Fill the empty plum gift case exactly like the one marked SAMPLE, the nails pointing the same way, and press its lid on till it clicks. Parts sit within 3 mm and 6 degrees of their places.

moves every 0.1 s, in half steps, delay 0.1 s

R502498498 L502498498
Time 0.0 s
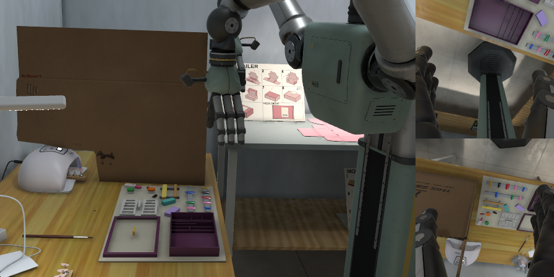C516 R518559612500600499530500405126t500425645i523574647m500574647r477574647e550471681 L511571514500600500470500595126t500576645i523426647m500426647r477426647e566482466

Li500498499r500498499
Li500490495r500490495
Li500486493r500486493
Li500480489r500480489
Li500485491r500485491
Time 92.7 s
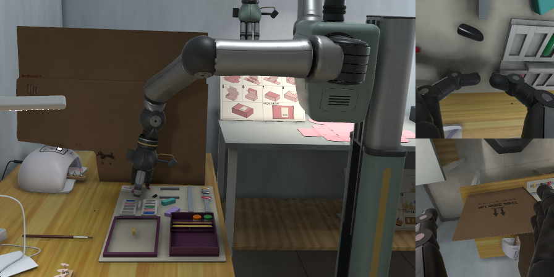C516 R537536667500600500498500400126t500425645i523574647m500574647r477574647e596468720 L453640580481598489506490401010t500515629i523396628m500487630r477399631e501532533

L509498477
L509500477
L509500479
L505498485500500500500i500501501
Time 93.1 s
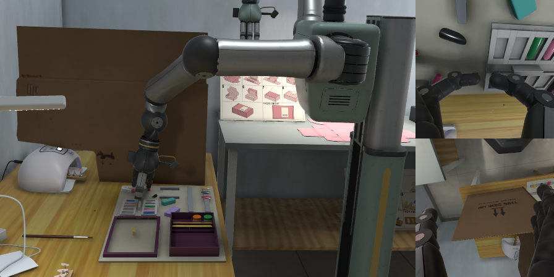C516 R537536667500600500498500400126t500425645i523574647m500574647r477574647e596468720 L455640576481598489506490401010t500515629i523396628m500487630r477399631e501532529

hold
L500492500
L499484504
L501476504
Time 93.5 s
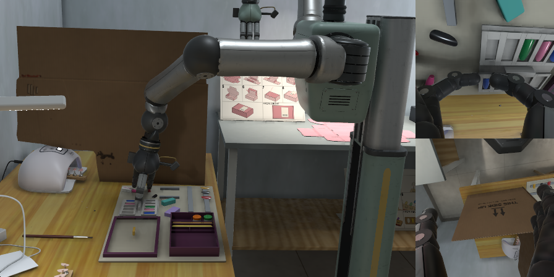C516 R537536667500600500498500400126t500425645i523574647m500574647r477574647e596468720 L455639575481598489506490401010t500515629i523397629m500487630r477399631e502531528

L502474500
L502482498
hold
hold
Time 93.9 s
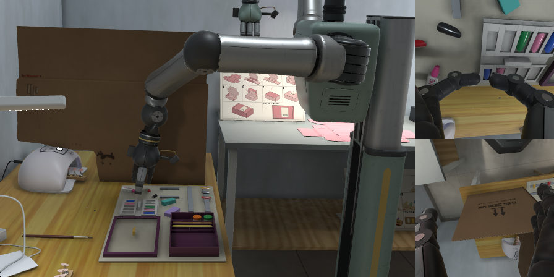C516 R537536667500600500498500400126t500425645i523574647m500574647r477574647e596468720 L455635575481598489506490401010t500515629i523397629m500487630r477399631e502529528

L500498498
hold
hold
L505500503502512498500t500503500m500497501
L509500506503528497500e502492492
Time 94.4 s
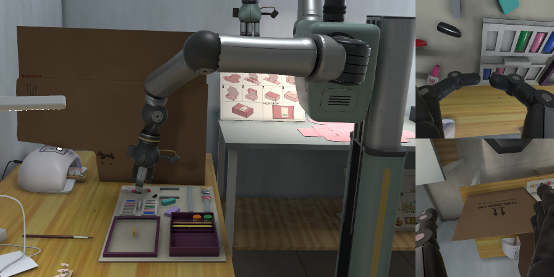C516 R537536667500600500498500400126t500425645i523574647m500574647r477574647e596468720 L455635576481598490503491400011t500515629i523397629m500487630r477399631e502529527

L513500507503544495500m500497500e502488490
L516502512506556493500e503490486
L519502517506566491500e505488487
L517502516505572489500
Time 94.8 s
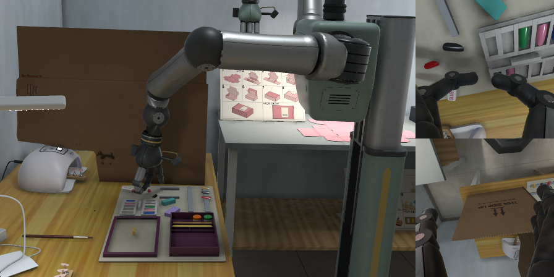C516 R537536667500600500498500400126t500425645i523574647m500574647r477574647e596468720 L458636579484599500463494407016t500518629i523397629m500484630r477399631e503526524

L519502517501572488500
L518500519501572488500
L518504519499572487500
L518502519496572489500e493502529
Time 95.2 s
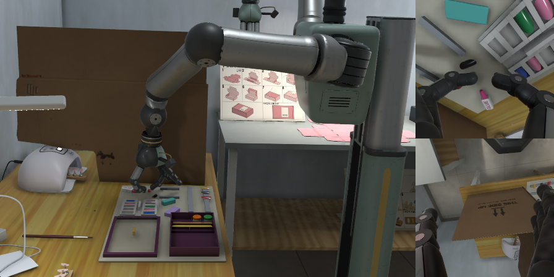C516 R537536667500600500498500400126t500425645i523574647m500574647r477574647e596468719 L462637583496600506420500441016t500518629i523397629m500484630r477399631e502524528

L518502519496568491500
L517502516496564491500
L513502513495550493500
L510500509497534495500
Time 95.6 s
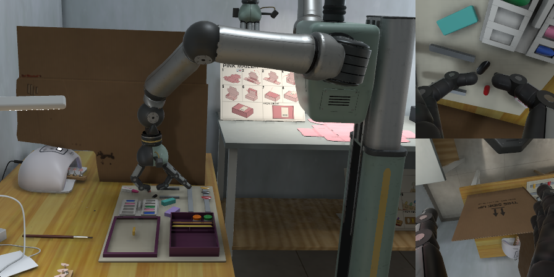C516 R537536667500600500498500400126t500425645i523574647m500574647r477574647e596468720 L465637587504600503402504482016t500518629i523397629m500484630r477399631e501523535

L507500504498518498500e498508510
hold
hold
hold
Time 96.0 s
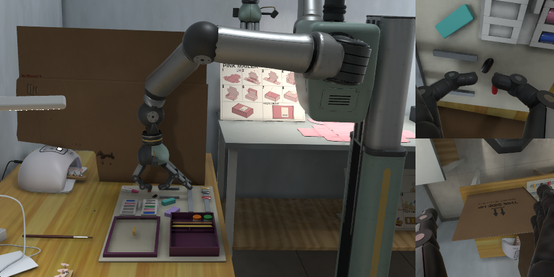C516 R537536667500600500498500400126t500425645i523574647m500574647r477574647e596468720 L466638587505600501401505490016t500518629i523397629m500484630r477399631e501524536

L502508498
L502516498500502500500
L502520498
L500520498
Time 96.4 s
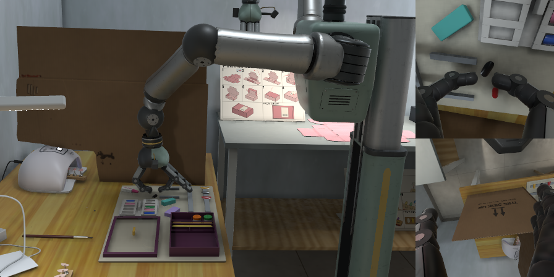C516 R537536667500600500498500400126t500425645i523574647m500574647r477574647e596468720 L466641587505600501401506491016t500518629i523397629m500484630r477399631e501526537

L500516498
L502510498
L502504498e500512500
Le500510500
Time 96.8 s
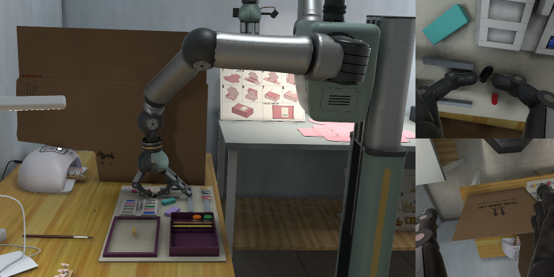C516 R537536667500600500498500400126t500425645i523574647m500574647r477574647e596468720 L466643587505600501401505491016t500517628i523397629m500484630r477399630e500528537

Lt500501501
Lt500498501m500501500
Lt500495501m500505500r500499499
Lt500496501
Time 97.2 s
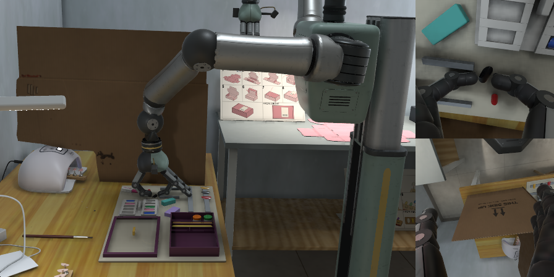C516 R537536667500600500498500400126t500425645i523574647m500574647r477574647e596468720 L466643587505600501401505491014t500516628i523397629m500485630r477398630e500528537

Lt500496501m500505500
Lm500505500
Lt500497500m500505500
Lt500497500m500505500
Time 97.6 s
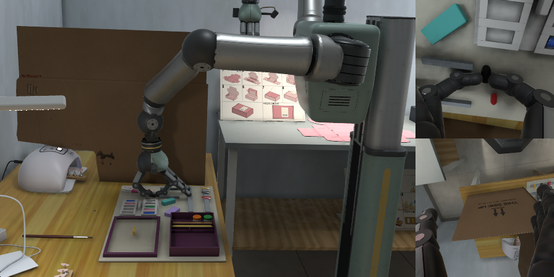C516 R537536667500600500498500400126t500425645i523574647m500574647r477574647e596468720 L465643587505600501401505491005t500514629i523397629m500490631r477399630e500528537

Lt500501500m500501500
Lt500499499i500502502m500503498r500501501
L504504499i500504504r500503502
Li500505504r500503503
Li500505504m500502499r500504503
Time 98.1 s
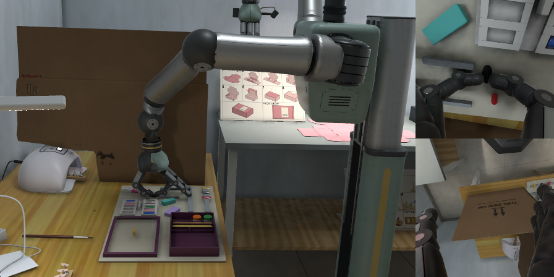C516 R537536667500600500498500400126t500425645i523574647m500574647r477574647e596468720 L466643587505600501401505491005t500514628i523399631m500492630r477399631e500528537

Lr500506505
Li500506505
L502496498
L502488498
L500480498t500498499i500504503
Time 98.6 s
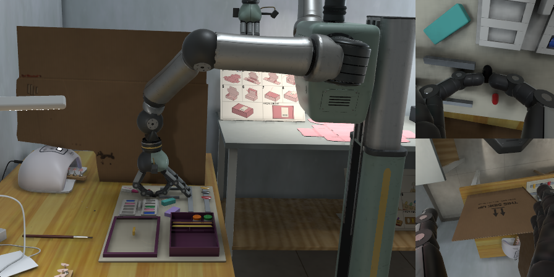C516 R537536667500600500498500400126t500425645i523574647m500574647r477574647e596468720 L466642587506600501401506491004t500514629i523402633m500492630r477402634e500528537

L501476496500502502500m500502499
L498474489500512502500i500501501
L494474482500526500500t500499500i500502501
L488480471500544500500t500498501i500492493m500501502r500492493e502490490
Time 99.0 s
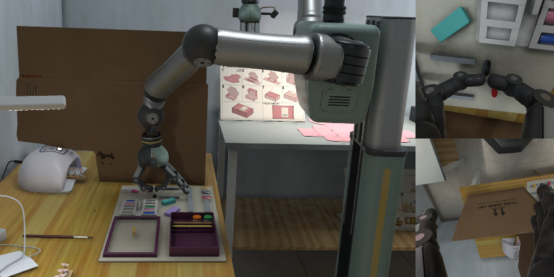C516 R537536667500600500498500400126t500425645i523574647m500574647r477574647e596468720 L465637586505600501400505498001t500512628i523405636m500494629r477405636e501523536

L482490461500560500500t500496501i500492493m500502502e502500484
L478496452500570500500t500496501e502504484
L477496450500574500500t500495500e501512478
L477496450500578500500t500499500i500499499m500502499r500499500e501512476
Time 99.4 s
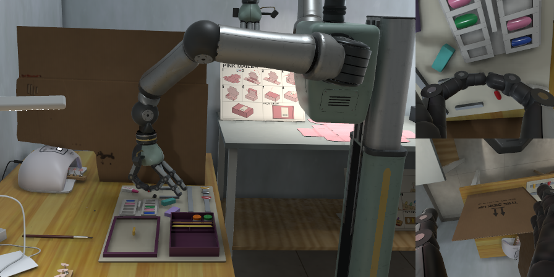C516 R537536667500600500498500400126t500425645i523574647m500574647r477574647e596468720 L461636577505600498409505542000t500510629i523398630m500494631r477398629e501524531

L486498464500554500500t500498498i500503503m500505497r500504503
L495500485500522500500i500505504r500506505
Li500506505
Li500505504m500504498r500501501
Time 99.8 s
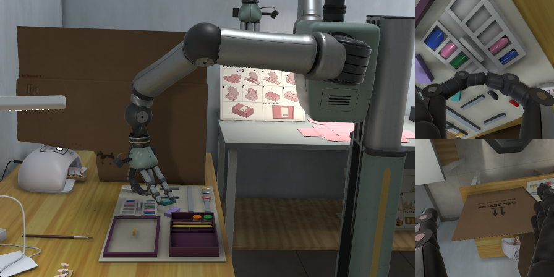C516 R537536667500600500498500400126t500425645i523574647m500574647r477574647e596468720 L458635571504600497427505568000t500509629i523401632m500495631r477404635e502524529

L502498500500498500500i500504503r500496497
L505500505500488500500t500501500i500501501m500500499r500496497
L509502512500474500500t500505500i500496497m500493500r500496496
L514504522500456500500t500508501i500493494m500489500r500496496
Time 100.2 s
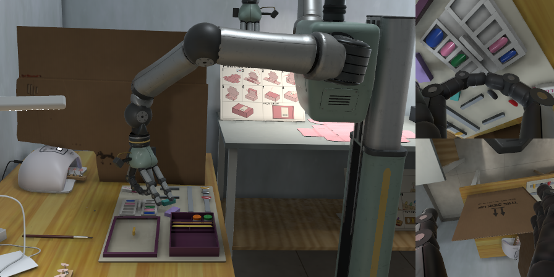C516 R537536667500600500498500400126t500425645i523574647m500574647r477574647e596468720 L459636572504600497423505563000t500510629i523405635m500495631r477403634e502525529

L518504529500442500500t500507500i500494495
L521506534500432500500i500496496m500494500
L523504536500428500500r500496496
L521506535500430500500
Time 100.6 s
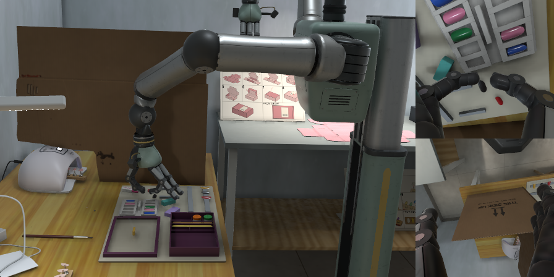C516 R537536667500600500498500400126t500425645i523574647m500574647r477574647e596468720 L462637579505600499403505523014t500517629i523398630m500485631r477403634e501531530

L519506533500436502500
L515504524500450500500
L511502517500466500500
L506498508500482500500
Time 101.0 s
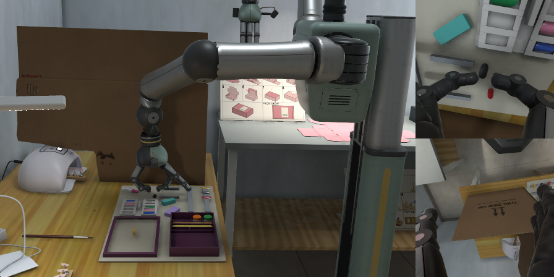C516 R537536667500600500498500400126t500425645i523574647m500574647r477574647e596468720 L465638586505600502402505480015t500517629i523398629m500484631r477404635e501535530

L504498501
hold
hold
hold
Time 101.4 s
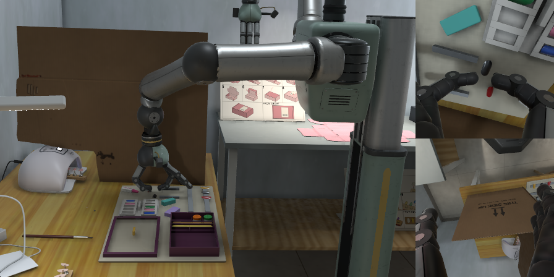C516 R537536667500600500498500400126t500425645i523574647m500574647r477574647e596468720 L466638586505600502403505476015t500517629i523398629m500484631r477404635e501535530

hold
L502508498
L502516498502502500500
L502518498
L500514498
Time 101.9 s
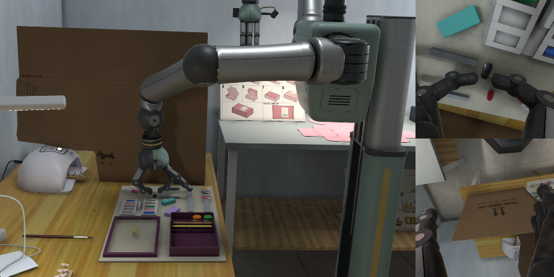C516 R537536667500600500498500400126t500425645i523574647m500574647r477574647e596468720 L466641586505600502403506476015t500517629i523398629m500484631r477404635e501537530

L500512500
L500508500
L497504497
L491502496500500502500
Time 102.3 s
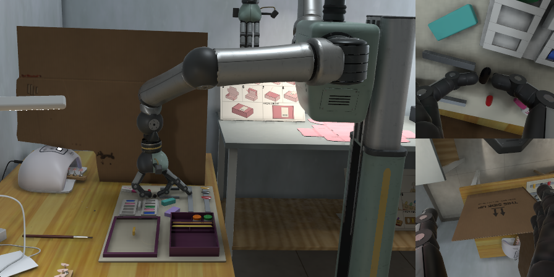C516 R537536667500600500498500400126t500425645i523574647m500574647r477574647e596468720 L465643586505600503403506477014t500517628i523398629m500484631r477404635e501538531

L487500495499500504500
L489500495499500504500
L493502496t500501502
Lt500502502
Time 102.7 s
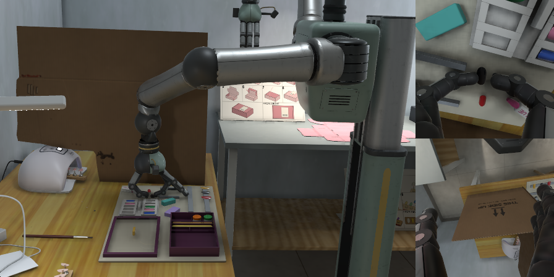C516 R537536667500600500498500400126t500425645i523574647m500574647r477574647e596468720 L463643586503600502403503477014t500516628i523397629m500484630r477403634e501538532

L500502498r500495496
Lt500500502m500502500r500493494
Lt500496501m500505500r500494495
hold
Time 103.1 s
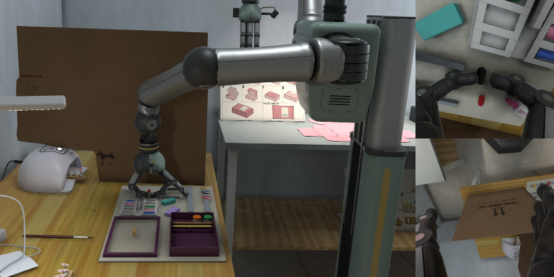C516 R537536667500600500498500400126t500425645i523574647m500574647r477574647e596468720 L462643585503600502403503476011t500515628i523397629m500486630r477398630e501538532

Lm500505500
Lt500497501m500505500
Lt500497501m500505500
Lt500501500i500501501m500502499r500501500
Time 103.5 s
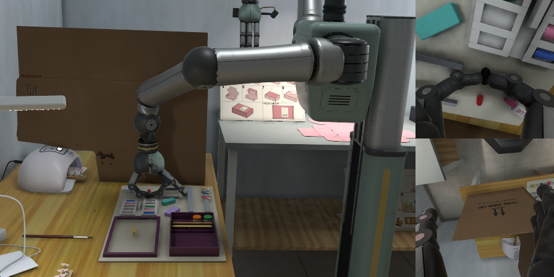C516 R537536667500600500498500400126t500425645i523574647m500574647r477574647e596468720 L462643585502600502403503476005t500513629i523397629m500490631r477397629e501538532

Lt500500499i500502502m500503498r500503503
Lt500498499i500504503m500504498r500504503
Li500505504r500506505
Li500505504r500505504
